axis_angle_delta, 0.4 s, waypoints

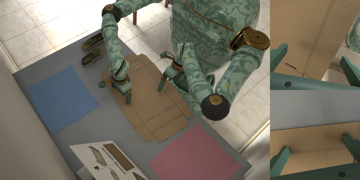R 548 -33 15, 0 0 -100, 3 -100 0, 110. L 344 78 44, 29 1 -96, -96 -3 -29, 110. Base. Camera 830 430 926, -33 -41 -85, -80 60 2

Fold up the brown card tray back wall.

right position: -0.3 -0.1 -1.1; rotation: -0.76 0.64 -0.12 1.4; gripper: 11.0
left position: 0.0 0.0 0.0
base: 0.0 0.0 0.0
